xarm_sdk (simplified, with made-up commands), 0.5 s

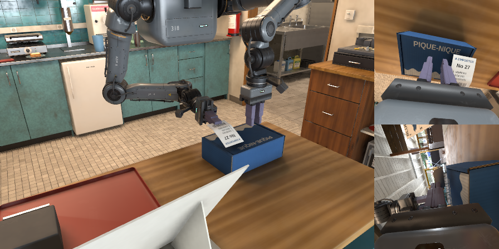R 389 -92 143, 98 -14 -12, -12 -1 -99, 0. L 477 -6 162, 0 0 -100, 2 -100 0, 24. Base. Camera 1086 -636 537, -78 47 -41, 53 85 -2
right.set_servo_cartesian([389.0, -92.1, 142.8, -97.0, -1.3, -97.9])
right.set_gripper_position(2)
left.set_servo_cartesian([477.0, -5.8, 161.7, -179.9, 0.2, 0.9])
left.set_gripper_position(215)
base.move(0.0, 0.0, 0.0)

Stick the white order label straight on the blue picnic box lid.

right.set_servo_cartesian([388.8, -7.2, 120.4, -97.6, -1.2, -97.0])
right.set_gripper_position(0)
left.set_servo_cartesian([477.3, -5.3, 153.2, -180.1, 0.1, 0.9])
